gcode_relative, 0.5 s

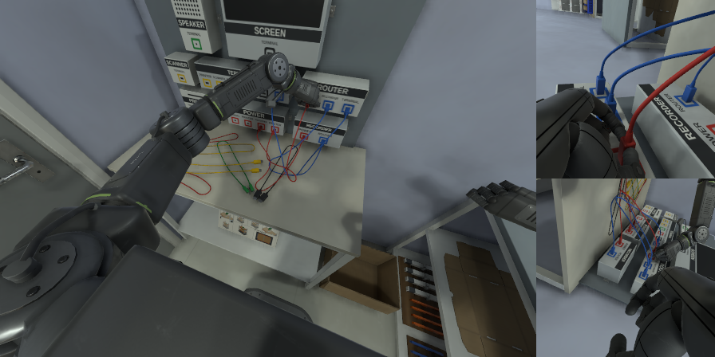R 501 -361 1056, 90 -8 -42, 9 100 0, 13, tips 15 22 90, 15 57 91, 6 36 62, -8 34 55, -18 33 50. L 720 99 1061, 66 -2 -75, 3 100 0, 2, tips 16 -29 91, 15 -49 92, 5 -38 52, -9 -37 47, -18 -35 43. Base. Head 21 52. Camera 121 25 1396, 58 22 -79, 35 -94 0

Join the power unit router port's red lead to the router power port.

T1 G91 G1 X-0.4 Y-0.1 Z0.1 A0.0 B0.0 C0.0 S13.2
T2 G91 G1 X3.9 Y-0.2 Z0.1 A0.0 B0.0 C0.0 S0.0
